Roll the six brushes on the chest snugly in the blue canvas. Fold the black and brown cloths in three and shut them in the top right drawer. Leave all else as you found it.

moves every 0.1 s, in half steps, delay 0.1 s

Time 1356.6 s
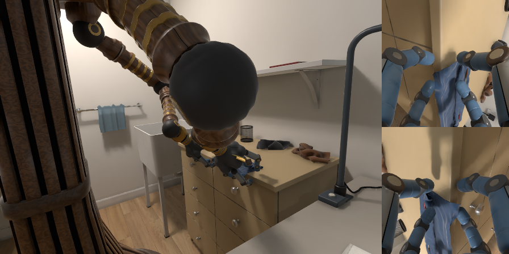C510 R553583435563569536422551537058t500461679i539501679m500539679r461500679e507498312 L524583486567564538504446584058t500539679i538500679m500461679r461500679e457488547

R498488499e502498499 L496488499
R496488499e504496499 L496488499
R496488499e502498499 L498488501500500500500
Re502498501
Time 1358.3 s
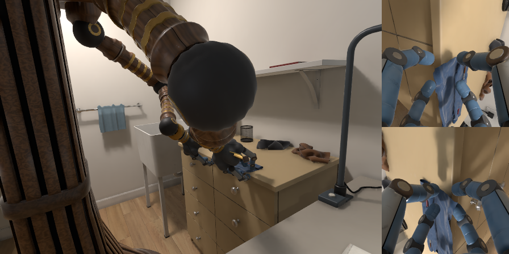C510 R550581436563569536422551537029t500476679i525500679m500524679r476500679e507498312 L520580484567564538504446584058t500539679i538500679m500461679r461500679e457488548

R493500504t500506500i494500500m500494500r506500500 L494506500
R493500502t500506499i494500499m500494499r506500499 L494508498501500498500
R493500502t500506499i494500499m500493499r507500499 L492508498
R495500503t500505499i494500499m500494499r506500499 L492508498501500498500
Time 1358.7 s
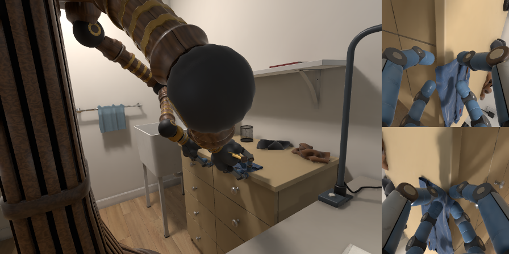C510 R549582437563569536422551537015t500483678i519500679m501518679r483500679e506499313 L520582483567563538504445584058t500539679i538500679m500461679r461500679e456489547

R493502504t500504501i495500500m500494500r505500500 L492508498501500496500
Rt500504501i495500500m499494500r505500500 L494510498
R493502502t500504500i495500500m499494500r505500500 L494508498502500499500
R493502502t500506500i494500500m499494500r506500500 L496506499502500499500
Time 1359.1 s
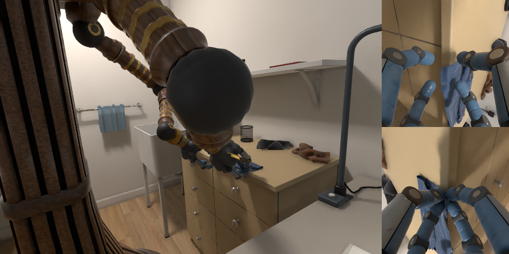C510 R548582437563569536422551537006t500487679i514500680m501513680r487500680e506500313 L519584483568562539503444583058t500539679i538500679m500461679r461500679e456491545

R495502503t500506499i494500499m499493499r506500499 L496506499501500496500
R495500503t500507499i493500499m499491500r508500500 L498506501501500496500
Rt500509499i491499500m499489499r510500500 L498506501501500496500
Rt500510499i491499500m499495496r511501498 L498506499
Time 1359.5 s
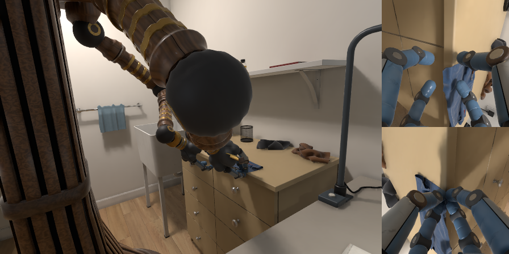C510 R548583437563569536422551537003t500489682i513501682m502512684r488499683e506500314 L519586483570560540501443582058t500539679i538500679m500461679r461500679e456492544

Rt500510497i490499495m498488495r513501496 L498506499501500496500
Rt500512493i486499491m498482492r518500492 L498506501503500497500
Rt500512492i485498491 L498506501
Ri485498492 L498502501501500498500
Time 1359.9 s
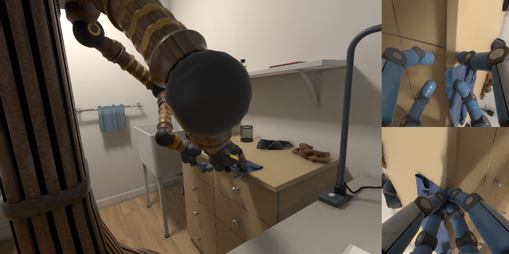C510 R548583437563569536422551537001t500490682i513502683m501511684r489499684e506500314 L519587483571558541500442582058t500539679i538500679m500461679r461500679e456494542

hold
hold
Rr517502492
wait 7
L499500502504500495500
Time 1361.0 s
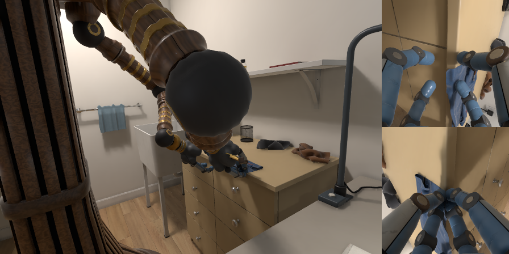C510 R548583437563569536422551537001t500489682i512501682m501510684r489498684e506500314 L519587483571557541500442581058t500539679i538500679m500461679r461500679e456494542

L503502503505500491500
L503502503505500489500
L503500503505500489500
L503502503505500489500
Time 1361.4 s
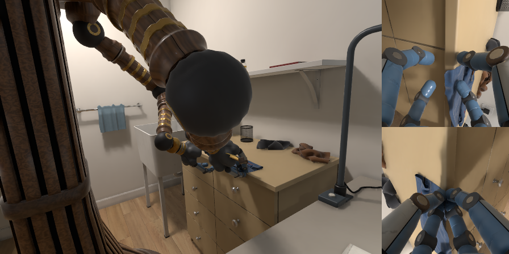C510 R548583437563569536422551537001t500489682i512501682m501510684r489498684e506500314 L520588484575550543495439579058t500539679i538500679m500461679r461500679e456496540

L503502503505500489500
L505500506504500493500
L508498507
L510498507
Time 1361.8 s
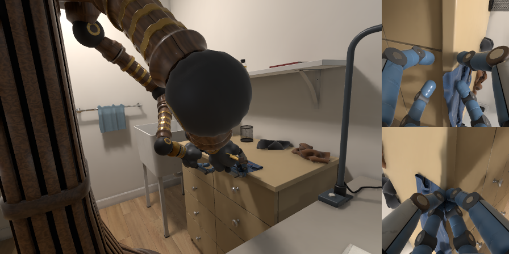C510 R548583437563569536422551537001t500489682i512501682m501510684r489498684e506500314 L522588485577545544492437577058t500539679i538500679m500461679r461500679e456497538

L508498507
L508496507
L507496506
L503496503
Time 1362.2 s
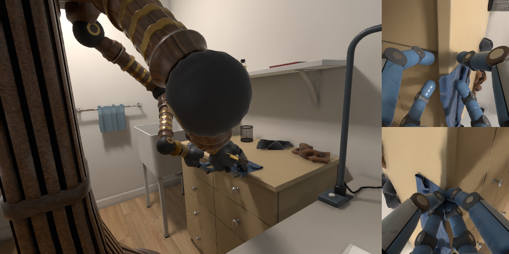C510 R548583437563569536422551537001t500489682i512501682m501510684r489498684e506500314 L524587486577546544493437577058t500539679i538500679m500461679r461500679e457496539

L498494501
L494492498
L494492498
L494492498
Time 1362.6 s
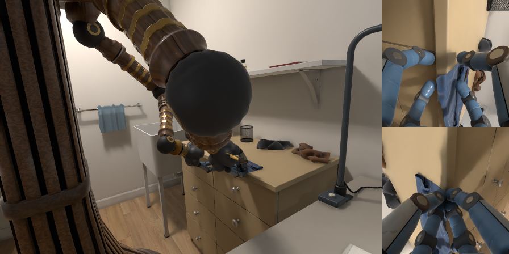C510 R548583437563569536422551537001t500489682i512501682m501510684r489498684e506500314 L524586486577546544493437577058t500539679i538500679m500461679r461500679e457496539

L494490498499500502500
L492490498
L492490498499500502500
L494492498498500501500
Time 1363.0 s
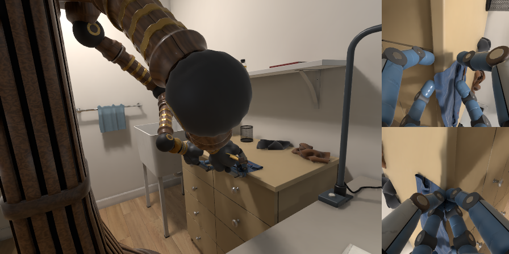C510 R548583437563569536422551537001t500489682i512501682m501510684r489498684e506500314 L523584485577547544494437578058t500539679i538500679m500461679r461500679e457495540

L496490499497500503500
L496490501
L496490501499500504500
L496490499496500505500e505486510
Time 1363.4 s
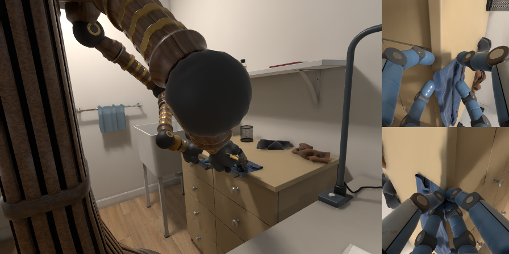C510 R548583437563569536422551537001t500490682i512501682m501510684r489498684e506500314 L522582485575550543496439579058t500539679i538500679m500461679r461500679e457493542

L498488499496500507500
L498488499496500507500
L498490499495500509500
L499490502496500507500
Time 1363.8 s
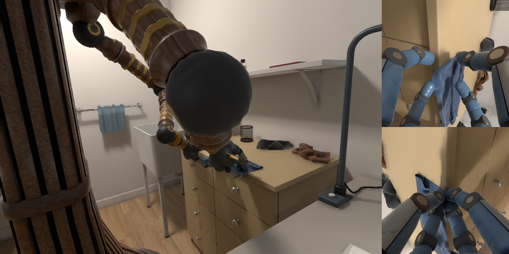C510 R548583437563569536422551537001t500490682i512501682m501510684r489498684e506500314 L522581484572555541499441581058t500539679i538500679m500461679r461500679e457490544

L499492504496500505500
L499492502496500505500
L499494502496500505500
L500496500497500503500
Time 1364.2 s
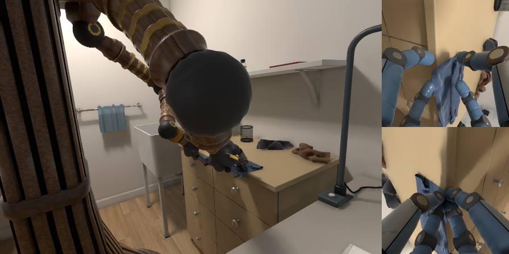C510 R548583437563569536422551537001t500490682i512501682m501510684r489498684e506500314 L522579485570560540501443582058t500539679i538500679m500461679r461500679e457488547

L498498499
hold
hold
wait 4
L492502498499500504500
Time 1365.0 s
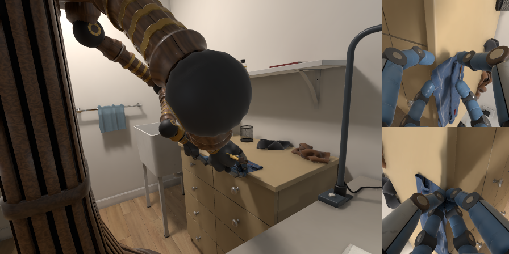C510 R548583437563569536422551537001t500490682i512501682m501510684r489498684e506500314 L522580485569560540502444583058t500539679i538500679m500461679r461500679e457488547

Rt500514493i482499491m499480490r521502490 L487504494495500509500
Rt500515492i481499490m499479489r522502489 L485504494493500510500
L487502496495500511500
L494500498494498515500
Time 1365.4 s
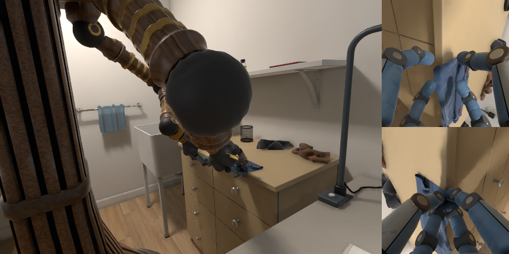C510 R548583437563569536422551537002t500490682i512501683m502511684r490499684e506500314 L519581483564568537506448585058t500539679i538500679m500461679r461500679e456488548

L504498501492498519500
L507496504492498521500
L507496506491498522500
L505496506491496522500
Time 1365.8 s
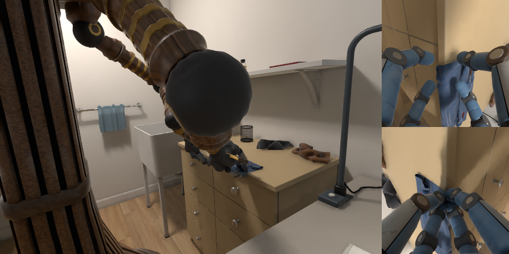C510 R548583437563569536422551537002t500490682i512501683m502511684r490499684e506500314 L521581484553578534512453588058t500539679i538500679m500461679r461500679e456484551

L507496506491496522500
L507496504491498522500
L507498504492498521500
L503502503494498513500
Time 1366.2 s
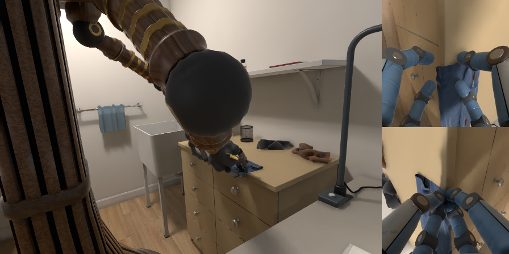C510 R548583437563569536422551537002t500490682i512501683m502511684r490499684e506500314 L522581485538588530517462591058t500539679i538500679m500461679r461500679e457481552

L499508502496500505500e504494501
Ri480499488m498477488r523501488 L498510501497500503500
Ri481499490m498478489r521501490 L498510499
Rr522501490 L498510499499500502500
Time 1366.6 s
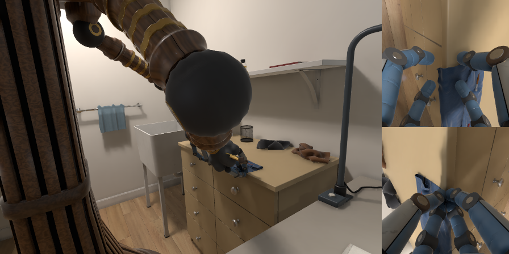C510 R548583437563569536422551537002t500490682i512501682m502511684r490499684e506500314 L522583485536589528518464592058t500539679i538500679m500461679r461500679e458481552

Ri480499489m498477488r522501489 L496510501499500502500
R496498499498500501500t500516491r523501488 L494506500
Ri479499488m498476488r524501488 L492504500499500502500r501499500
R494500500499500504500t500515492i481499490m498478489r521501490 L490504497
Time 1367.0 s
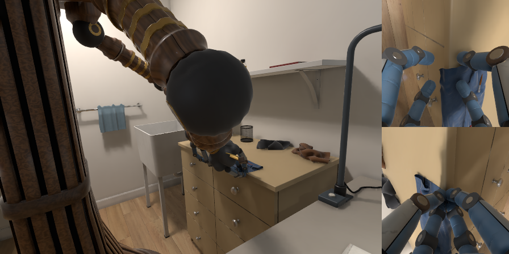C510 R547583437562570535422551537001t500490682i512501683m502510684r490499684e506500314 L522584484535589528518464592058t500539679i538500679m500461679r459502679e457482552

R494500500499500504500 L490504497r503497500
R492498498 L488504497
R492498498497500503500 L488502497r505495499
R494498498 L488502497r506494499
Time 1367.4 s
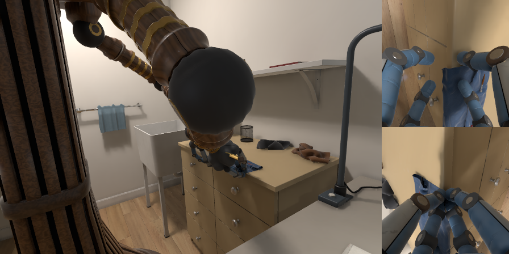C510 R546583437560572535421549536001t500489682i512501683m501510684r489498684e507499314 L520584483535589528518464592058t500539679i538500679m500461679r458504680e457482552

R494498498497500503500 L490502497r507493498
L492496498r507493498
R498498499500500500500 L494490498r507493498
L496486501
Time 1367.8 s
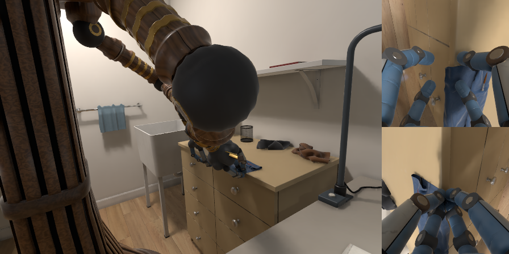C510 R546583436559573534420548536001t500489682i512501683m502510684r489498684e508499314 L519583483535590528518464592058t500539679i538500679m500461679r464496678e457482552

L498484501501500498500r500501500
L496496501505502489500r497503501
L494508498509502478500r497504501
L492512498510502472500
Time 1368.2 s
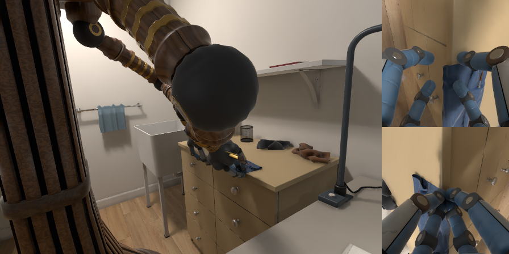C510 R546583436559573534420548536001t500489682i512501683m501510684r489498684e508499314 L519582483542585531516460590058t500539679i538500679m500461679r463499679e457483552

L492512498512502472500
L492514500512504472500r499500500
L494514500513504470500
L494514500513502470500
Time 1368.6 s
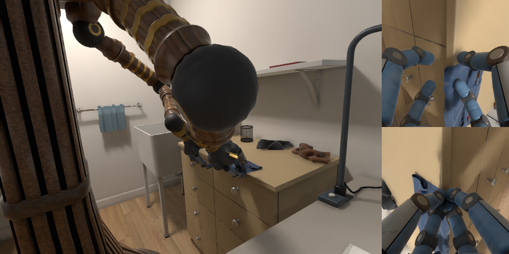C510 R546583436559573534420548536001t500489682i512501683m502510684r489498684e508499314 L519585483561570537507448585058t500539679i538500679m500461679r462500679e456488548

L492512498510502474500
L494508498507502483500
hold
hold
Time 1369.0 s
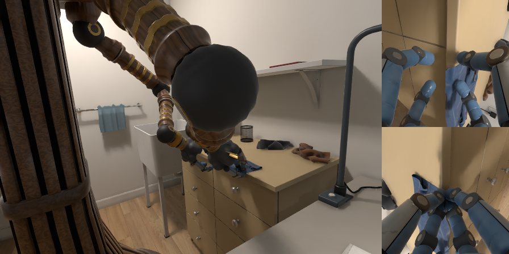C510 R546583436559573534420548536001t500489682i512500683m502510684r489498684e508499314 L519587483568562539503444583058t500539679i538500679m500461679r461500679e456492544

hold
hold
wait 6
L499494502497500503500
L499488502495498509500
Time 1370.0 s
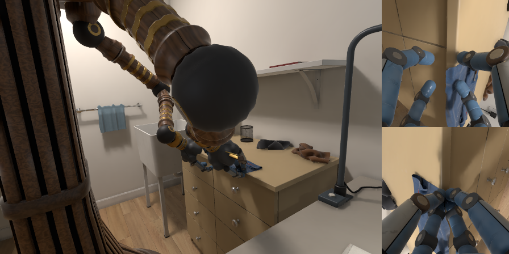C510 R546583436559573534420548536001t500489682i512501683m502510684r489498684e508499314 L519586483567563539504445584058t500539679i538500679m500461679r461500679e455492545

L501482502493498517500
L503480503489498522500e507468525
L505480506488498526500
L505480504488498528500
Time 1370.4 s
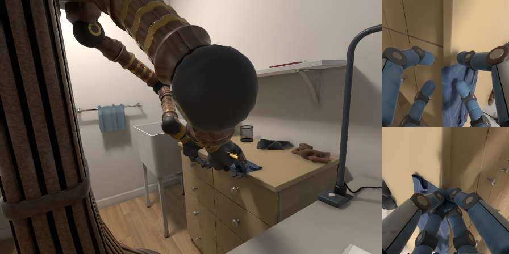C510 R546583436559573534420548536001t500489682i512501683m502510684r489498684e508499314 L519583483556575535510452587058t500539679i538500679m500461679r461500679e456486549

L507482504488498528500
L507486504486498527500
L508488507486498525500
L508490507488498526500
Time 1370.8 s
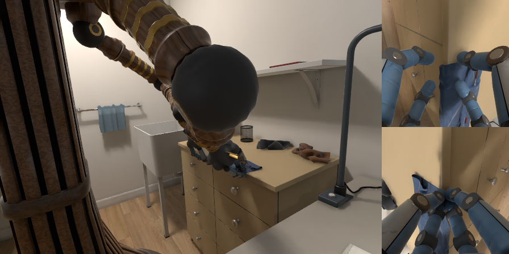C510 R546583436559573534420548536001t500489682i512501683m502510684r489498684e508499314 L521580484537589527518464592058t500539679i538500679m500461679r461500679e457481554

L508492507488500526500
L509492505489500524500
L505494504491498518500
L503498503494498513500
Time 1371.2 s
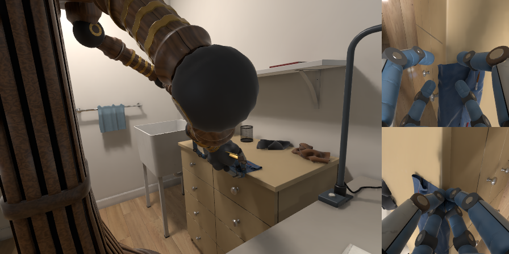C510 R546583436559573534420548536001t500489682i512501683m502510684r489498684e508499314 L522580485524595521522473594058t500539679i538500679m500461679r461500679e458477555

L501504502495500509500
L499508502
L498510501498500501500
L498512501497500503500
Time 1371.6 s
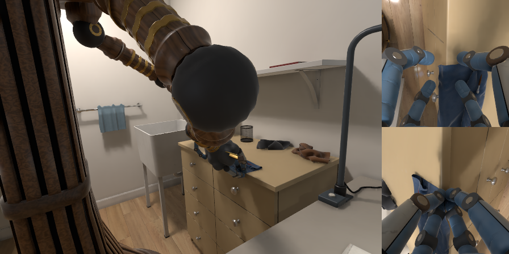C510 R546583436559573534420548536001t500489682i512501683m502510684r489498684e508499314 L522582485519596519523477595058t500539679i538500679m500461679r461500679e458477555

L498512501
L498510499499500502500
hold
hold
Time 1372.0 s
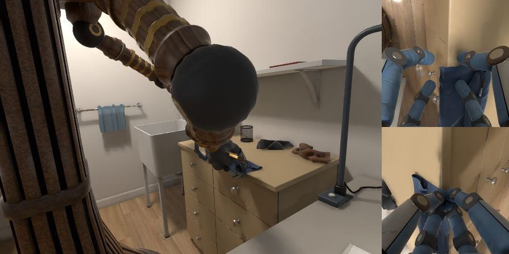C510 R546583436559573534420548536001t500489682i512500683m502510684r489498684e508499314 L523583485518597518523478595058t500539679i538500679m500461679r462501678e458478554

L494506500
L492506500r499498502
L488506499
L487506496r499497502
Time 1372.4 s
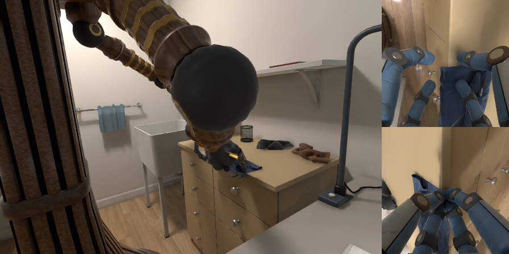C510 R546583436559573534420548536001t500489682i512500683m502510684r489498684e508499314 L522583484519597518523478595058t500539679i538500679m500461679r460502679e458478555

L485506495r500496501
L485506495r501494501
L487506496r503493500
L488506497r504492500
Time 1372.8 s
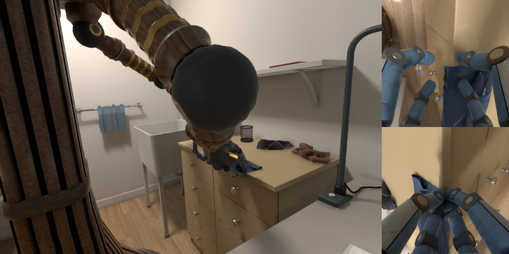C510 R546583436559573534420548536001t500489682i512500683m502510684r489498684e508499314 L520583484519596518522478595058t500539679i538500679m500461679r457504680e457479555

Lr505491499
Lr506490499
Lr507490498
Lr506490498
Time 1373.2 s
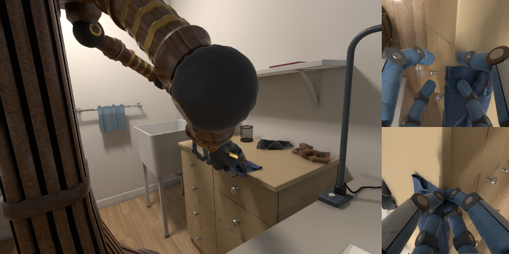C510 R546583436559573534420548536001t500489682i512500683m502510684r489498684e508499314 L520583483519596518522478595058t500539679i538500679m500461679r460501679e457479555

Lr506490498
Lr505492499
hold
L492498498
L492486500r503494500e508486500
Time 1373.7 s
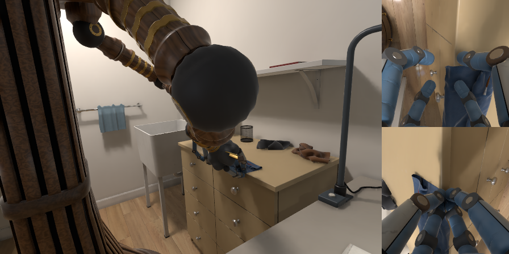C510 R546583436559573534420548536001t500489682i512500683m502510684r489498684e508499314 L520582483519597518523478595058t500539679i538500679m500461679r464496678e457479555

Re496502501 L496482501502502499500
L498486499504502493500r497505501
L494494498506500487500r496507501
L494498500509500482500
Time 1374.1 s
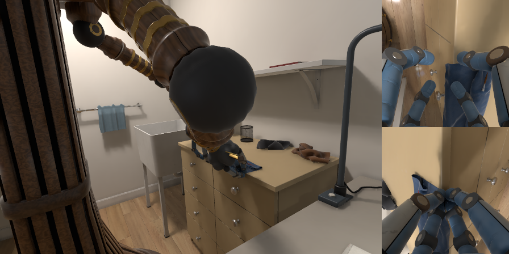C510 R546583436559573534420548536001t500489682i512500683m502510684r489498684e507499313 L519580483523595520522474594058t500539679i538500679m500461679r463497679e458477555

L494504500511500478500
L494506498511500476500
L492506498512502474500
L492506498512502474500
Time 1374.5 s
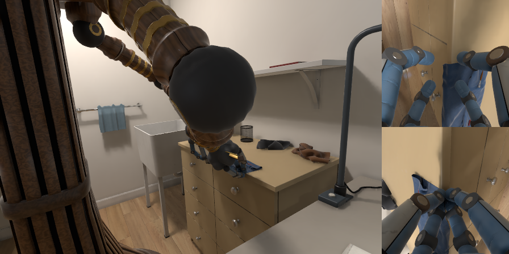C510 R546583436559573534420548536001t500489682i512500683m502510684r489498684e507499313 L519581483539588528517463591058t500539679i538500679m500461679r461500679e457481554

L492506498511502476500
L492508498511502476500
L494510498511502476500
L494512500511500476500
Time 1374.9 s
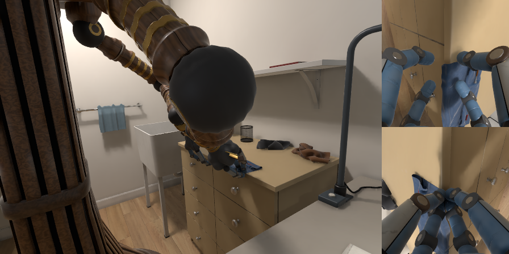C510 R546583436559573534420548536001t500489682i512500683m502510684r489498684e507499314 L519582483554577534511453588058t500539679i538500679m500461679r461500679e456485550

L492514500511500476500
L494516498511502476500
L496514499511502478500
L494512498509502482500
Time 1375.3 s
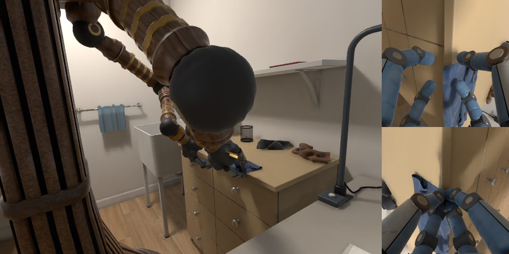C510 R546583436559573534420548536001t500489682i512500683m502510684r489498684e507499314 L519585483567564539503445584058t500539679i538500679m500461679r461500679e456491545

L494510500508502486500
L496508501505502489500
L496504501502500492500
hold
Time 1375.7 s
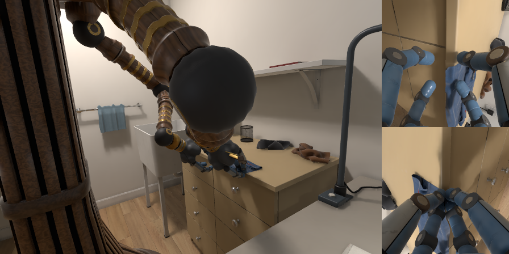C510 R546583436559573534420548536001t500489682i512500683m502510684r489498684e507499314 L518587483572556541499442581058t500539679i538500679m500461679r461500679e456494542

L498500499
hold
hold
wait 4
L501498502499500502500t500505500i505500500m500495500r495500500
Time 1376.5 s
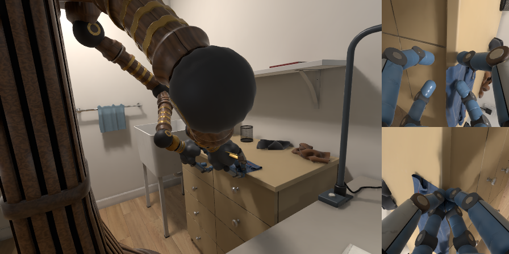C510 R546583436559573534420548536001t500489682i512500683m502510684r489498684e507499314 L518587482572556541499442581058t500539679i538500679m500461679r461500679e456494542

L503496505499500504500t500510500i511500500m500489500r489500500
L503496505497500503500
L503496505497500503500
L503496505499500504500e508488507
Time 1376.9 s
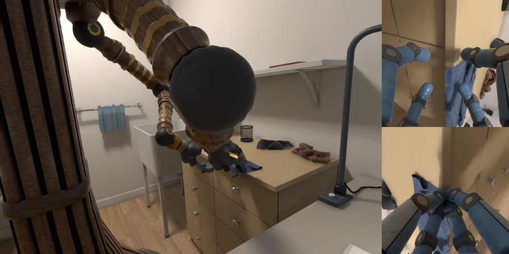C510 R546583436559573534420548536001t500489682i512500683m502510684r489498684e507499314 L519586483571558540501443582078t500549679i548500679m500451679r451500679e456492543

L503494503499500504500
L503496503497500503500
L505496506497500503500
L506496508497500503500
